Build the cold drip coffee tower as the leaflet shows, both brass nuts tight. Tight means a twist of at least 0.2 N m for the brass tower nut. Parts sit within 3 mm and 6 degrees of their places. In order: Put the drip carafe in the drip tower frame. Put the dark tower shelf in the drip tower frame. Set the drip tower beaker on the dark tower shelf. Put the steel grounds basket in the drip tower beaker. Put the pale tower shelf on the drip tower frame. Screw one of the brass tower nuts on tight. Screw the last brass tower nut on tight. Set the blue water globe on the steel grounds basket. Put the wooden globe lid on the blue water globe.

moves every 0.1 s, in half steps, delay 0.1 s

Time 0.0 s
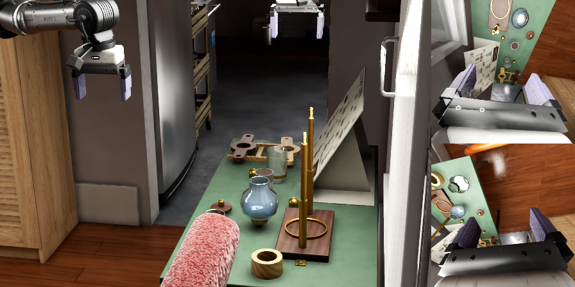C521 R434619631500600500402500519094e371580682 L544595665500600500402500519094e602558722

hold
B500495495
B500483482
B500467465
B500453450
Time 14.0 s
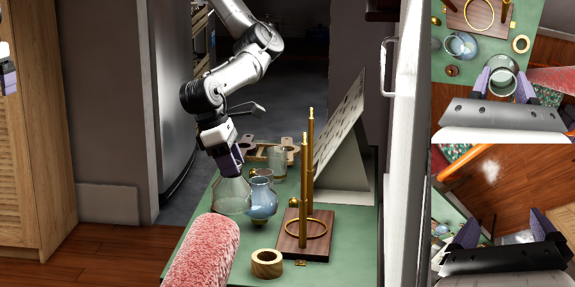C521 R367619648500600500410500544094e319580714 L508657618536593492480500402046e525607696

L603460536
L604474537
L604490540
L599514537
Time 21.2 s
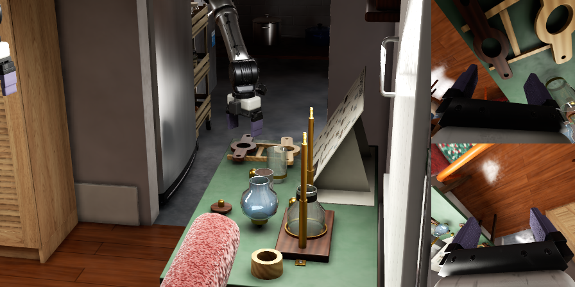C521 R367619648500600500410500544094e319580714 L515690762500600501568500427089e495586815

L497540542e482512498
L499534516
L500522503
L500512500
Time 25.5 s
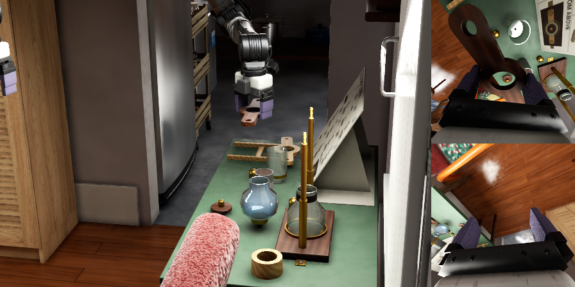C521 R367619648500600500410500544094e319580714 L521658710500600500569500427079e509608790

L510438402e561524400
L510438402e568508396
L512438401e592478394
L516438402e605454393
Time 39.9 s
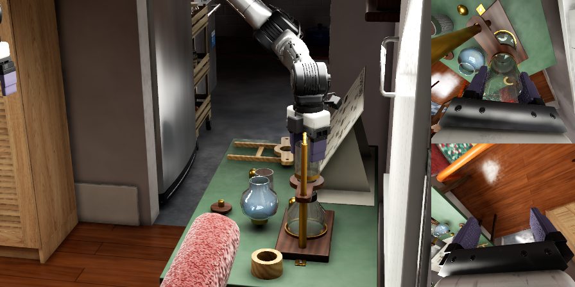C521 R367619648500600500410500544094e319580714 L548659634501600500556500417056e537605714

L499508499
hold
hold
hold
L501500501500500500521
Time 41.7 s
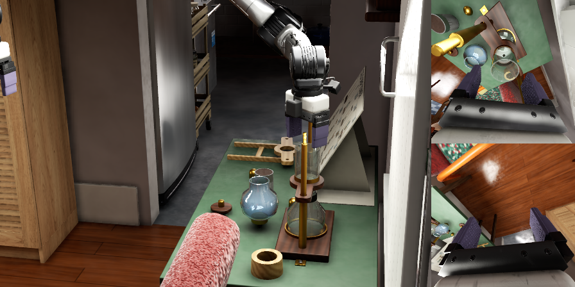C521 R367619648500600500410500544094e319580714 L547648635501600499556499417077e539603717

L436496580
L432506587
L436522589
L446538590501500501500
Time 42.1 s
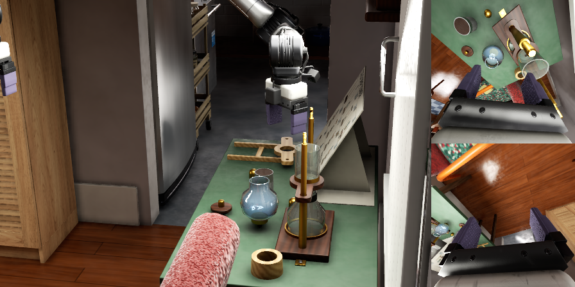C521 R367619648500600500410500544094e319580714 L535646650501600499556499417077e539607732

L459556586
L473570580e476510580
L487582572
L495586566
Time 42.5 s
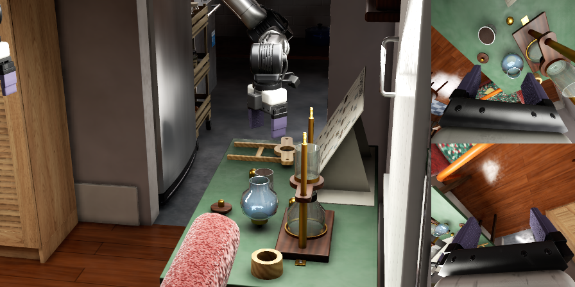C521 R367619648500600500410500544094e319580714 L526657668501600500556499417077e533611749

L497588557
L498582544
L501568530
L501552516
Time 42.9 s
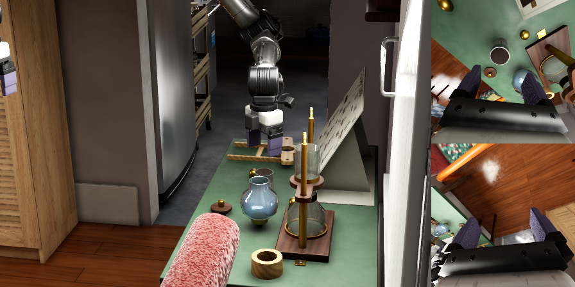C521 R367619648500600500410500544094e319580714 L526674679500600500556500417077e527613760

L500534506
L499518499
hold
L501500499
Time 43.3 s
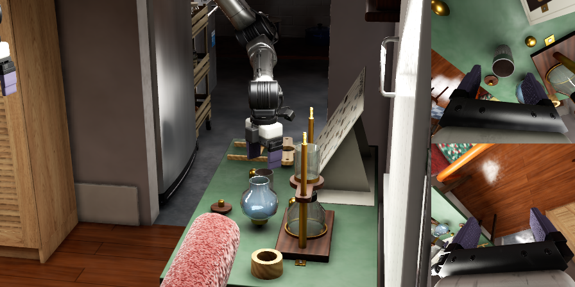C521 R367619648500600500410500544094e319580714 L526682681500600500556500417077e525615760

L500500500
hold
hold
L500508500500500500492
L500518500e503500494
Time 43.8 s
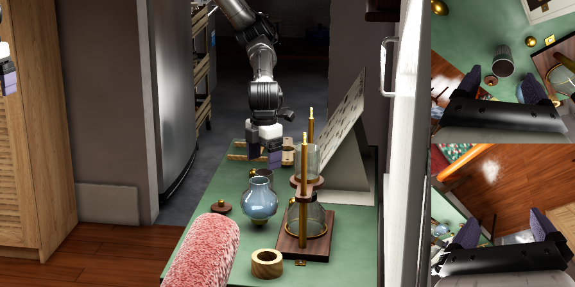C521 R367619648500600500410500544094e319580714 L526683681500600500556500417077e525615760

L499532499501500501500
L500540500
L499538499
L499526501
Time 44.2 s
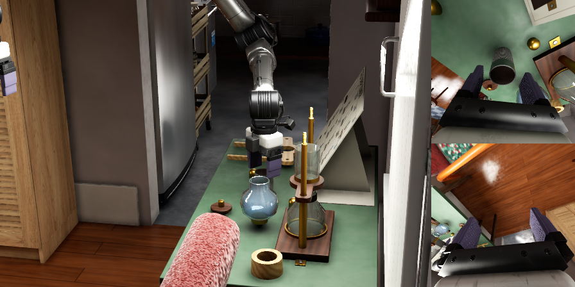C521 R367619648500600500410500544094e319580714 L526689681500600501556501417069e524616758

L500512500
hold
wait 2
L500500500500502500467
hold
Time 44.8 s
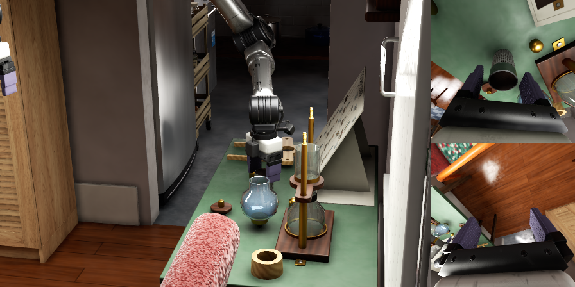C521 R367619648500600500410500544094e319580714 L526692681500600501556501417069e523617758

L500500500500500500500
hold
hold
hold
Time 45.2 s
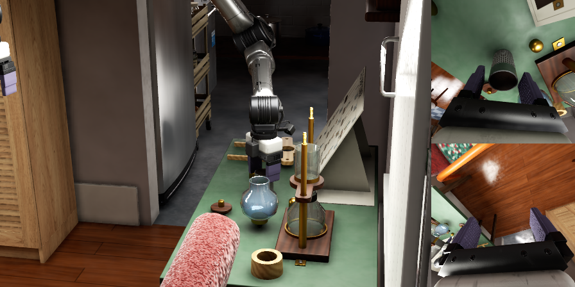C521 R367619648500600500410500544094e319580714 L526692681500600501555501417061e523617758

hold
hold
L500494500
L500486500
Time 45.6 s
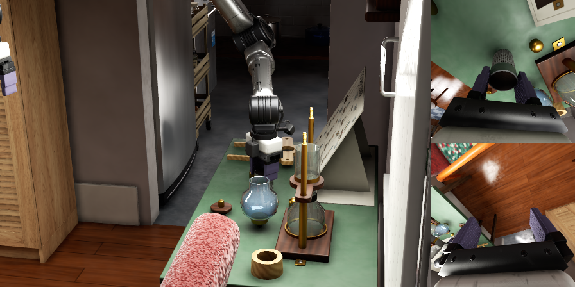C521 R367619648500600500410500544094e319580714 L526692681500600501555501417048e523617758

L500468500
L501448499
L504424493
L507406487e531474503
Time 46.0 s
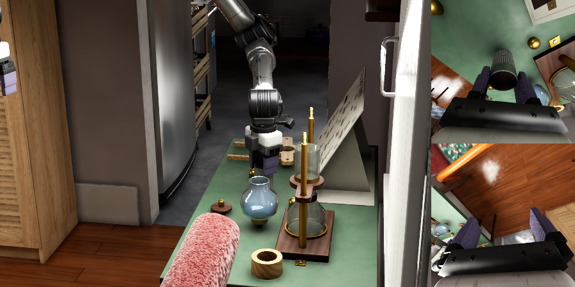C521 R367619648500600500410500544094e319580714 L525686681500600500555500417048e524616759

L513396476e538472490
L519396465e540474475
L523398452e538480459
L526404444e538480445
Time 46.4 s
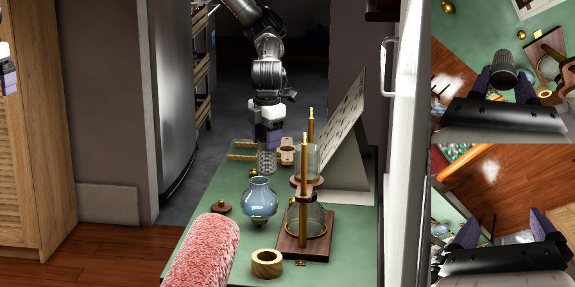C521 R367619648500600500410500544094e319580714 L528665677500600500555500417048e531611758

L529410435
L531416429
L536420425e537470421
L537422424e551446421
